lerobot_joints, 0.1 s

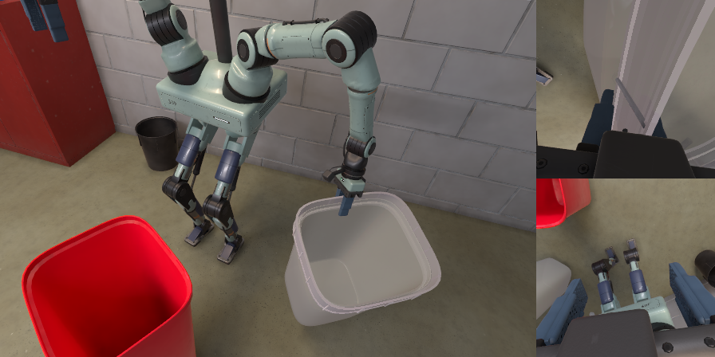R joints -23 5 0 91 -22 84 35, 321 -149 1047, 0 0 -100, -19 -98 0, 94. L joints 64 43 -21 112 92 29 -32, 22 544 584, 20 3 -98, 72 67 17, 28. Torso joints 259. Camera 737 624 1277, -68 -33 -66, -48 88 6
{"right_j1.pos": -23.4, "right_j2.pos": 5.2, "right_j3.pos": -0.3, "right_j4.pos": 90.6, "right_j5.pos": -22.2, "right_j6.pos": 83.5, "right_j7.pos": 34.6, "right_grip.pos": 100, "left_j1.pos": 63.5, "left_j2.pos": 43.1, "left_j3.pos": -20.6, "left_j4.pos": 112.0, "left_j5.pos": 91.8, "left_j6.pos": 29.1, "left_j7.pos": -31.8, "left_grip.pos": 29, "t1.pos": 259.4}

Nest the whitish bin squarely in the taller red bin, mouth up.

{"right_j1.pos": -21.5, "right_j2.pos": 4.5, "right_j3.pos": 1.0, "right_j4.pos": 93.6, "right_j5.pos": -22.1, "right_j6.pos": 81.6, "right_j7.pos": 34.9, "right_grip.pos": 100, "left_j1.pos": 65.0, "left_j2.pos": 44.4, "left_j3.pos": -20.9, "left_j4.pos": 112.3, "left_j5.pos": 96.7, "left_j6.pos": 30.7, "left_j7.pos": -38.0, "left_grip.pos": 16, "t1.pos": 273.9}
